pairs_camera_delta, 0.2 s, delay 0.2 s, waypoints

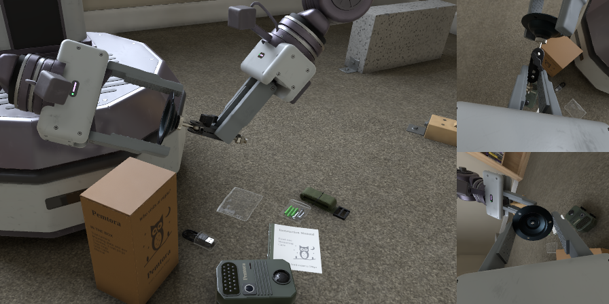R -71 -39 516, 93 24 29, -18 96 -22, 69. L -14 -18 536, -64 76 11, -21 -32 92, 19. Camera 580, 5 -84 -54

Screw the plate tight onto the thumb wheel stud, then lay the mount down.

R: position x=+0 y=+0 z=+0 rotation rx=+51.0 ry=+12.7 rz=+15.9 grip=-5 | L: position x=+1 y=-1 z=+0 rotation rx=+0.1 ry=+0.1 rz=-0.4 grip=-10
